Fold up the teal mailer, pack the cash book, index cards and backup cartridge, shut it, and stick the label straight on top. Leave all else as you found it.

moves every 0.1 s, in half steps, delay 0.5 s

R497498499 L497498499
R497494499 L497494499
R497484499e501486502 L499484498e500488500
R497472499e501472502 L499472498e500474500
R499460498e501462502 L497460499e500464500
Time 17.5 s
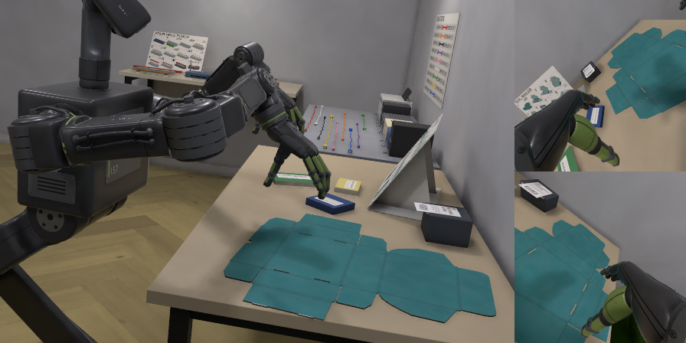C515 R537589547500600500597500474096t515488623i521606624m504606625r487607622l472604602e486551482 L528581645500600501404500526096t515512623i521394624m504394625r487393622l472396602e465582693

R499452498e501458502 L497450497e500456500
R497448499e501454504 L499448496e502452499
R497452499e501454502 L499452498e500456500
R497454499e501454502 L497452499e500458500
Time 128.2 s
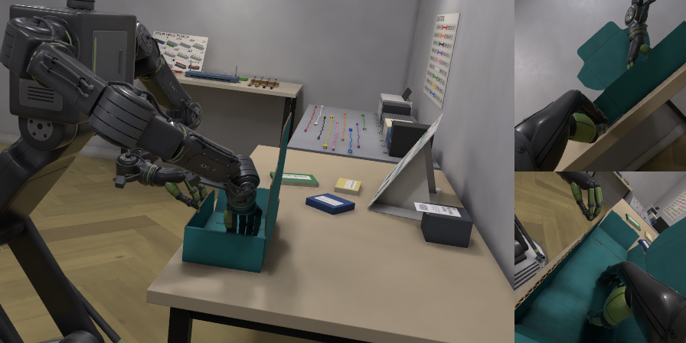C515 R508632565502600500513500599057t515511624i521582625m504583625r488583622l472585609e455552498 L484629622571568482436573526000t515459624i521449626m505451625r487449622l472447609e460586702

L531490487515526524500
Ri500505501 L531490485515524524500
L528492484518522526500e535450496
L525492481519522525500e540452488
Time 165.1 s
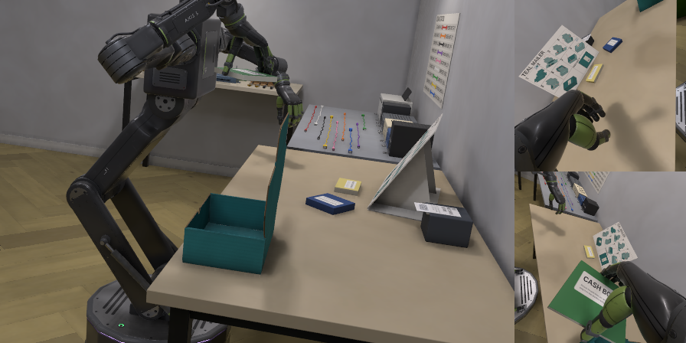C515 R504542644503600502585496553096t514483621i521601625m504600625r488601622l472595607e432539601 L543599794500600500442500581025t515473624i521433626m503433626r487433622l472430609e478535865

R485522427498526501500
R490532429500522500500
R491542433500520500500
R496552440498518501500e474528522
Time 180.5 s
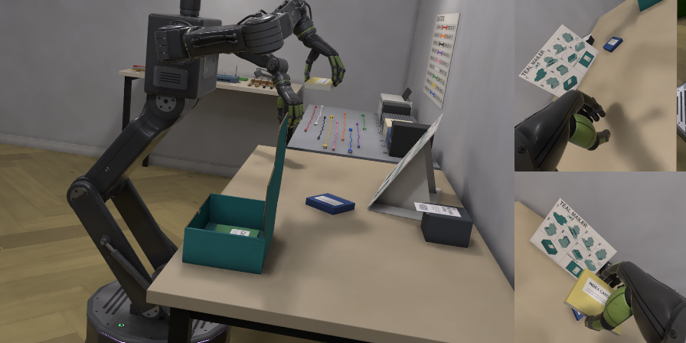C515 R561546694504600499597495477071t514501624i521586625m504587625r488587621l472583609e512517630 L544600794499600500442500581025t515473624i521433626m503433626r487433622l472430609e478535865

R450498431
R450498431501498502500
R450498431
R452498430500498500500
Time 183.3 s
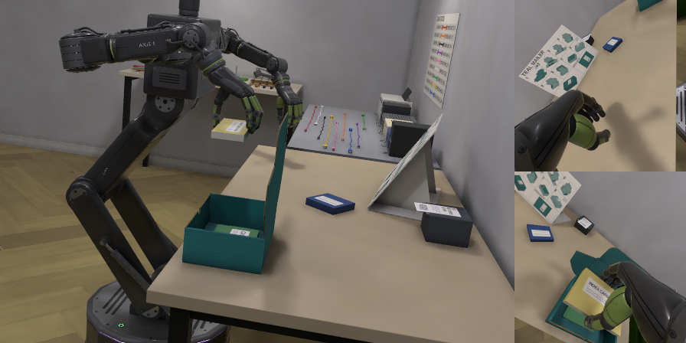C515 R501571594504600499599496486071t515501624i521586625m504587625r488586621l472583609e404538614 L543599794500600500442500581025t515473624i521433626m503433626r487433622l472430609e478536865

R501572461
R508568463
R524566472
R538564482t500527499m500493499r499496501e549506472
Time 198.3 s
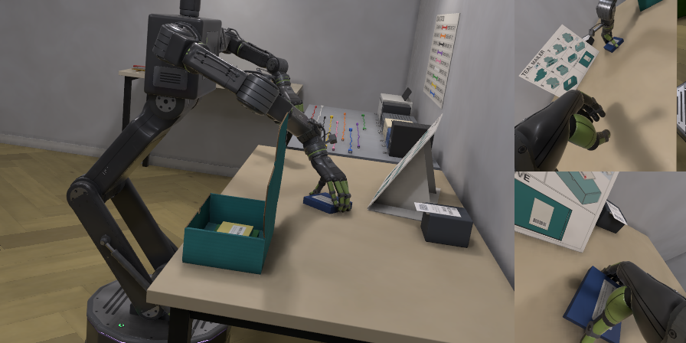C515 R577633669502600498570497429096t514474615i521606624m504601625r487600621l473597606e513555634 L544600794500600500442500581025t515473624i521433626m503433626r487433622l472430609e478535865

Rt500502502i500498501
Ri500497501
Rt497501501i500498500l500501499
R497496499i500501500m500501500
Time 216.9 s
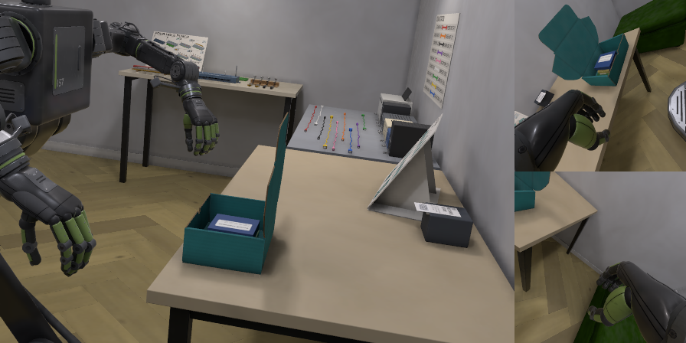C515 R445595447503600500600497491044t515517624i521576625m504577625r488577622l472579609e346550466 L473599652500600500439500579025t515473624i521433626m503433626r487433622l472430609e406535721

R555468583501502502500
R556468582
R556468582
R554468581500502500500
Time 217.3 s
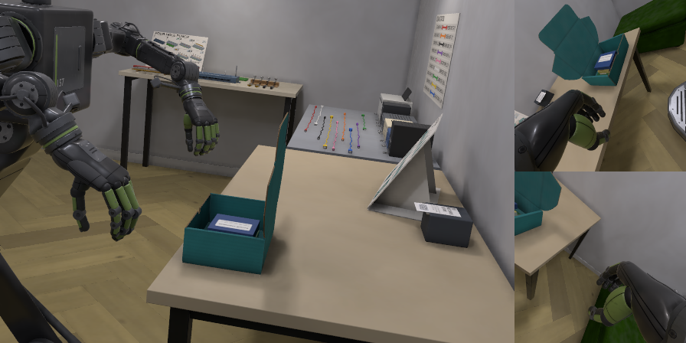C515 R458588466503600500599497490044t515517624i521576625m504577625r488577622l472579609e355545461 L473599653500600500439500579025t515473624i521433626m503433626r487433622l472430609e406535721

R554466581
R556466580498500501500e606436513
R556466580499500503500e608440523
R556464580e603444534
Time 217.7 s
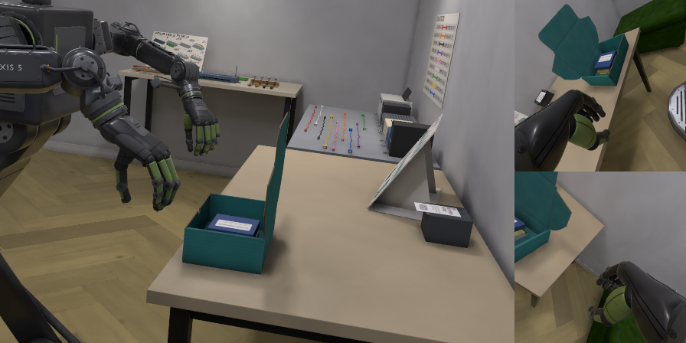C515 R470581484502600500599498489044t515517624i521576625m504577625r488577622l472579609e373536455 L473599653500600500439500579025t515473624i521433626m503433626r487433622l472430609e406535721

R554468581500502500500e597450540
R556466580e591452548
R554466581e588456556
R554466581500500500500e581462561
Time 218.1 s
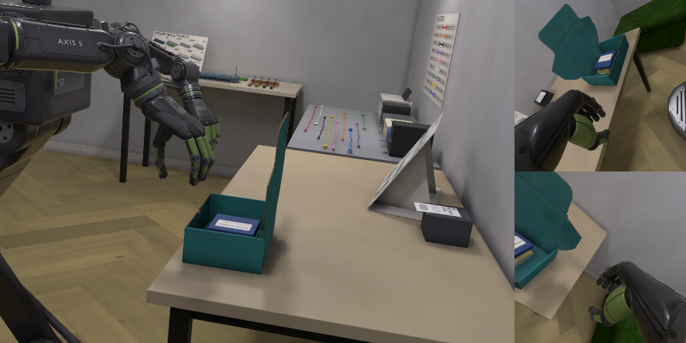C515 R483574503501600499599498489044t515517624i521576625m504577625r488577622l472579609e396523455 L473599653500600500439500579025t515473624i521433626m503433626r487433622l472430609e406535721

R554466581e576466566
R556466580e572472572
R556464580e565474575
R554466581500502500500e560478579
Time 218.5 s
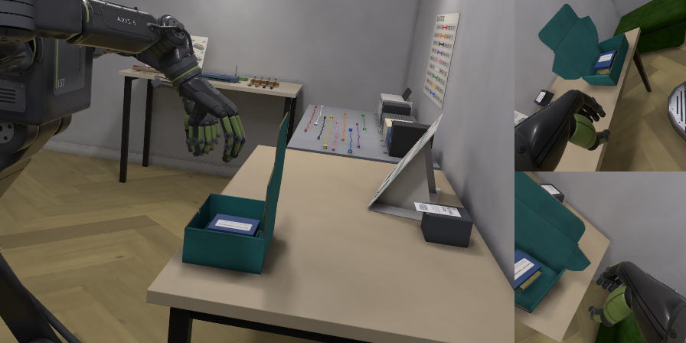C515 R496567521501600499599499488044t515517624i521576625m504577625r488577622l472579609e418511464 L474599653500600500439500579025t515473624i521433626m503433626r487433622l472430609e406535721

R554464581e555482583
R554466581e551486586
R554466581e546490588
R556464580e541496594
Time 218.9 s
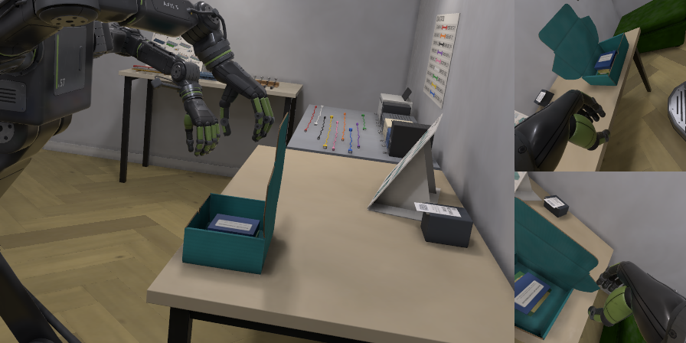C515 R508559540500600499599500488044t515517624i521576625m504577625r488577622l472579609e435504479 L474599653500600500439500579025t515473624i521433626m503433626r487433622l472430609e406535721

R551468573e534500592
R529478545
R507492513
hold
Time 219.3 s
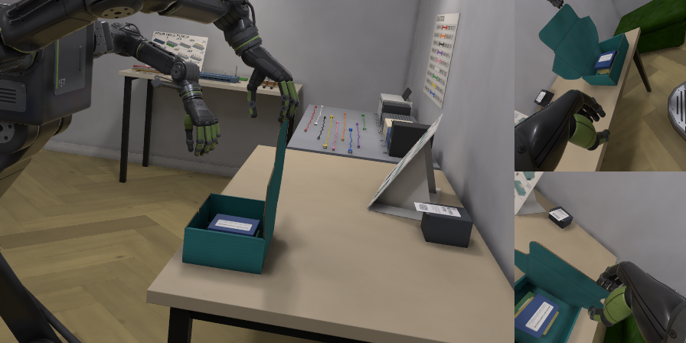C515 R521552558499600500599501487044t515517624i521576625m504577625r488577622l472579609e447500497 L474599653500600500439500579025t515473624i521433626m503433626r487433622l472430609e405535721

hold
hold
R498498501
hold
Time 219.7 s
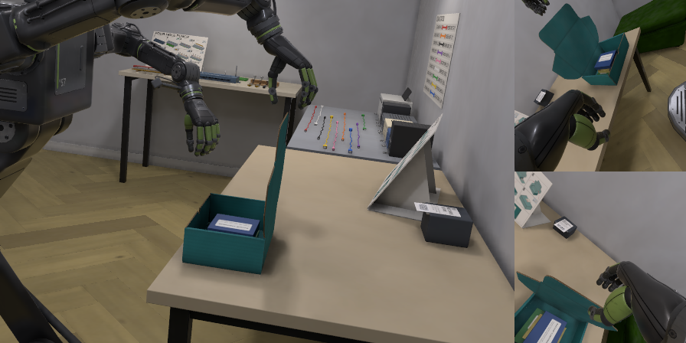C515 R530547572499600499599501487044t515517624i521576625m504577625r488577622l472579609e454499515 L474600653500600500439500579025t515473624i521433626m503433626r487433622l472430609e406535721

R495496498
hold
hold
hold
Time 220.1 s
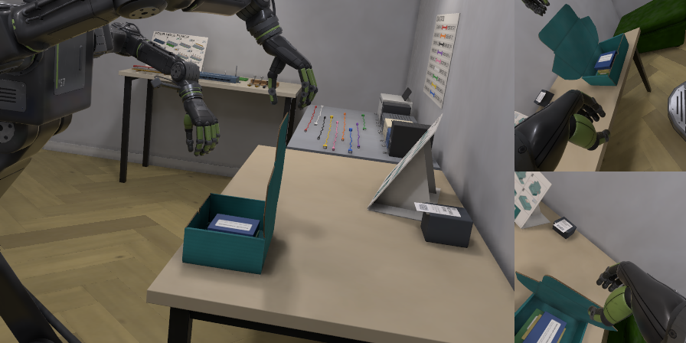C515 R529547571499600500599501487044t515517624i521576625m504577625r488577622l472579609e454499515 L474599653500600500439500579025t515473624i521433626m503433626r487433622l472430609e406535721

hold
R494530496499500498500
R492560494501500496500
R494570494501500496500
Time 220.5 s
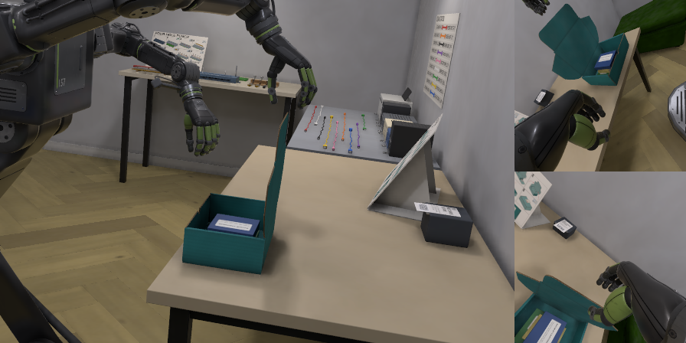C515 R529547571500600500599500487044t515517624i521576625m504577625r488577622l472579609e454499515 L474599653500600500439500579025t515473624i521433626m503433626r487433622l472430609e406535721

R496560495
R497536497
R497510499
hold
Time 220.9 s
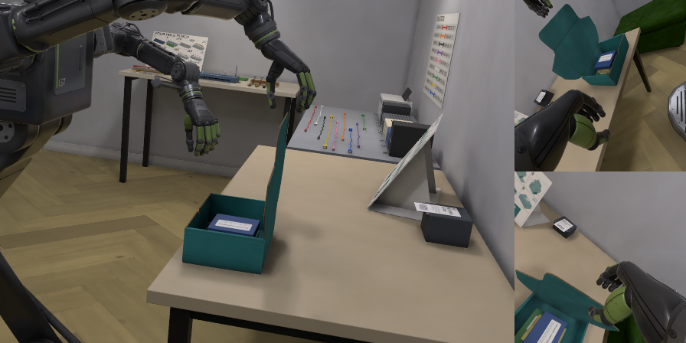C515 R529552571500600499599500487044t515517624i521576625m504577625r488577622l472579609e455500514 L474599653500600500439500579025t515473624i521433626m503433626r487433622l472430609e406535721

hold
hold
hold
hold
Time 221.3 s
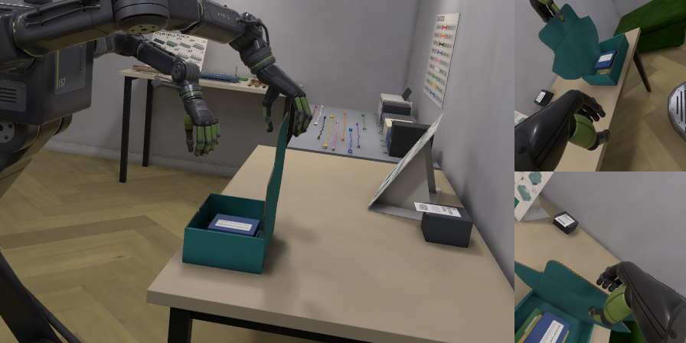C515 R529563570502600500599498487044t515517624i521576625m504577625r488577622l472579609e456505512 L474599653500600500439500579025t515473624i521433626m503433626r487433622l472430609e406535721

R497498497e499496503
Re497492503
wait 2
Rt500505500i500496500m500495500r500495500l500496500
hold
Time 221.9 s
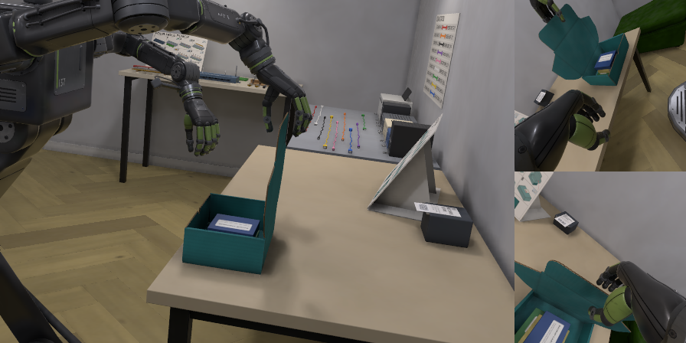C515 R529563570502600500599498487044t515517624i521576625m504577625r488577622l472579609e456505512 L474599653500600500439500579025t515473624i521433626m503433626r487433622l472430609e406535721

Ri500496500r500495500l500496500
Rt500504500i500496500m500495500r500495500l500496500
Rt500504500i500496500m500495500r500495500l500495500
Ri500496500r500495500
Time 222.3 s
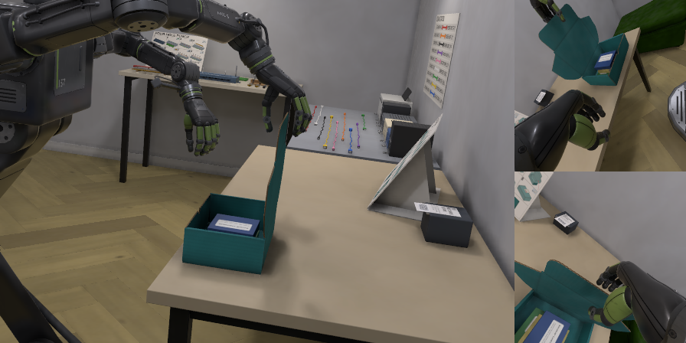C515 R528562570502600500599498487044t515517624i521576625m504577625r488577622l472579609e456504512 L474599653500600500439500579025t515473624i521433626m503433626r487433622l472430609e405535721

Rt500504500i500496500m500495500r500495500l500495500
Rt500504500i500496500m500495500r500495500l500495500
Rt500504500i500496500m500495500r500495500l500495500
Rt500504500i500496500m500495500r500495500l500494500
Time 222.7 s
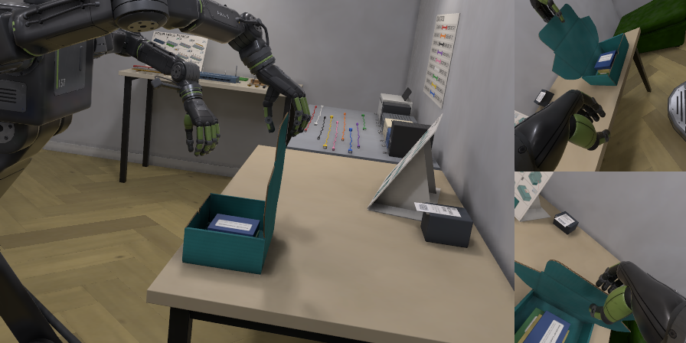C515 R528563570502600500599498487034t515522624i521571625m504572625r488571622l472575609e456504512 L474599653500600500439500579025t515473624i521433626m503433626r487433622l472430609e405535721

Rt500504500i500496500m500495500r500495500l500494500
Rt499504500i500496500m500495500r500495500l500494500
Rt499505500i500496500m500495500r500495500l500494500
Rt500505500i500496500m500495500r500495500l500494500
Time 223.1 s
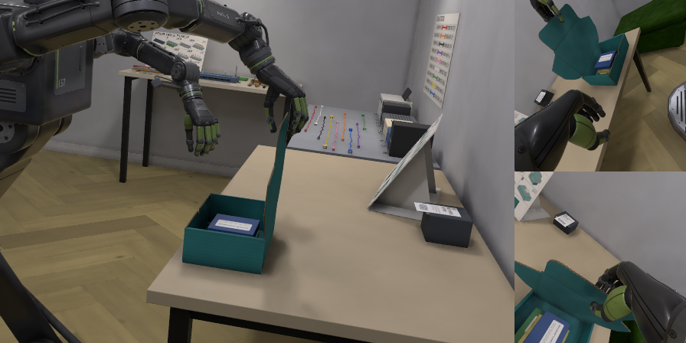C515 R528563570502600500599498487024t515527624i521566625m504565625r488564622l472569609e456504512 L474599653500600500439500579025t515473624i521433626m503433626r487433622l472430609e405535721

Rt500505500i500496500m500495500r500495500l500494500
Rt500505500i500495500m500495500r500495500l500495500
Rt500505500i500495500m500496500
Rt500501500i500495500r500499500
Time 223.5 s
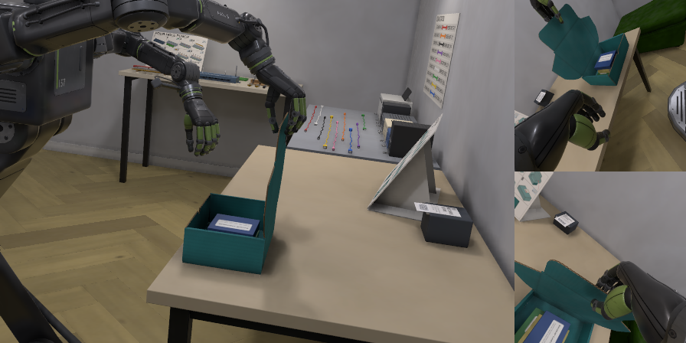C515 R528563570502600500599498487014t515532624i521562625m504559625r488558622l472561609e456504512 L474599653500600500439500579025t515473624i521433626m503433626r487433622l472430609e405535721

Rt500503499i500497500m500499499r500499499l501497500
Rt501516494i499494497m500496497r500497498
Rt503529487i499488494m500493496r500496498
Rt505537481i499484492m501490495r501495498l501497499
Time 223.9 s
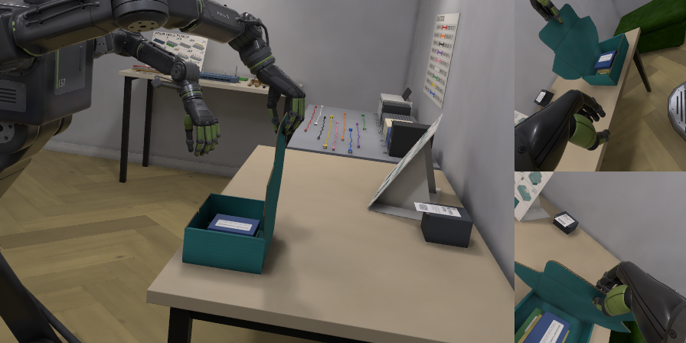C515 R528563570502600500599498487003t515537625i521557625m504553625r488553622l472554610e456504512 L474599653500600500439500579025t515473624i521433626m503433626r487433622l472430609e405535721

hold
Rm501490495
Rl501497499
hold
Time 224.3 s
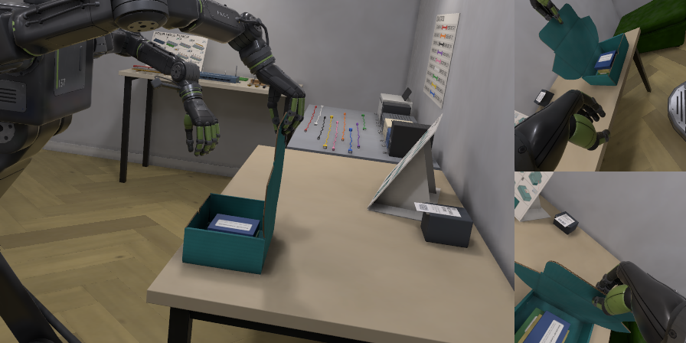C515 R528563570502600500599498488000t515538625i521552625m504552625r487552622l472552610e456504512 L474599653500600500439500579025t515473624i521433626m503433626r487433622l472430609e405535721

Ri503485492
R497496497499502498500
R492498496498502484500
R489500498496502470500
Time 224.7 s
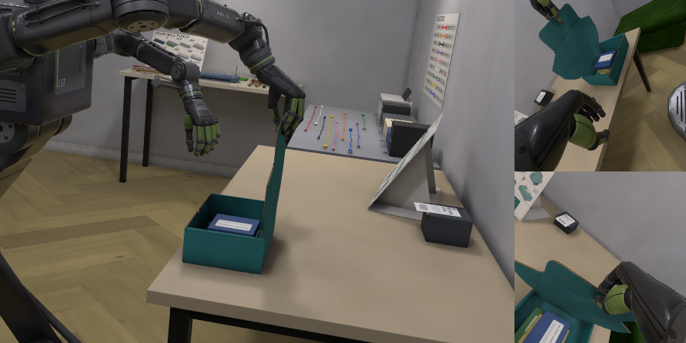C515 R528563570502600500599498488000t515539624i517551624m504552625r488552622l472551610e456504512 L474599653500600500439500579025t515473624i521433626m503433626r487433622l472430609e405535721

R484500497496502465500
R486502496496502465500
R493504498496502465500
R499506498496502463500
R505510496496502463500t504534482i502483492l500496498e508510510
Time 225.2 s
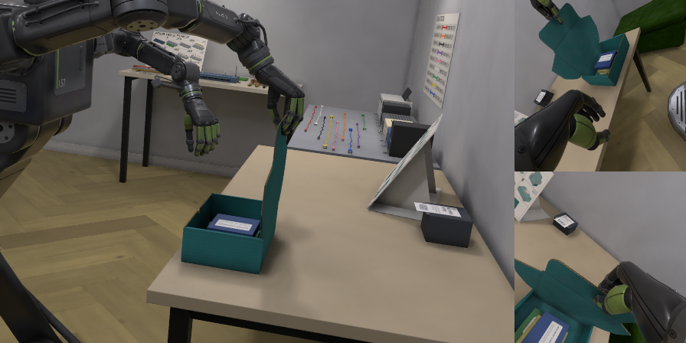C515 R528563570507600499599493488000t515540624i517552624m504552625r488551622l472551610e455504511 L474599653500600500439500579025t515473624i521433626m503433626r487433622l472430609e405535721

R505514496497502463500
R501518497498504465500
R497524499496504465500i499485493l501493498
R496528499496502463500e522554514
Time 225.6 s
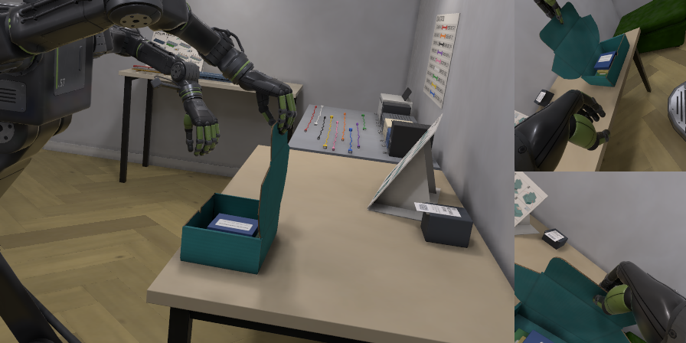C515 R527563570532594496594467489000t515540624i517552624m504551625r488551622l472552610e454503508 L473599653500600500439500579025t515473624i521433626m503433626r487433622l472430609e406535721

R496532499498502465500e522570509
R496536501498502465500e522578514
R496538501498502465500e519584510
R496538501498500465500t503533483i495486494l502495498e514584510
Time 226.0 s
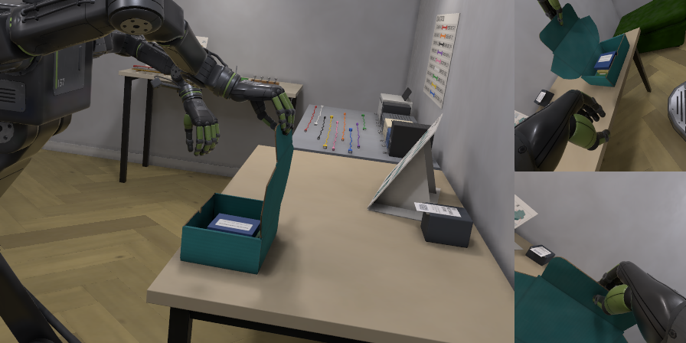C515 R528563570557582493581443490000t515540624i522553625m504552625r488552622l471554610e456506509 L473599653500600500439500579025t515473624i521433626m503433626r487433622l472430609e406535721

R496536501498500465500e511584513
R499536503498500465500e505582515
R500534500498502465500i500483492m501489494e502582516
R502534499498500465500e497580516
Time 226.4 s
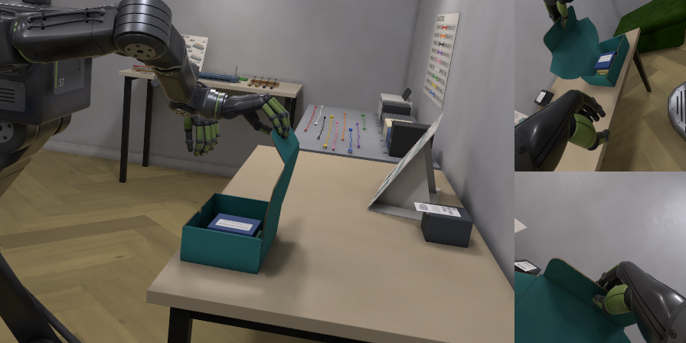C515 R528566570577563490563423493000t515540624i524553625m504552625r488552622l471552610e459517511 L473599653500600500439500579025t515473624i521433626m503433626r487433622l472430609e406535721

R504538501498500465500e493584522
R504542501498500465500t506533483i499485493l503497499e488588527
R504544501497500467500e485584529
R502532499500500481500t505534482i497487493l502498499
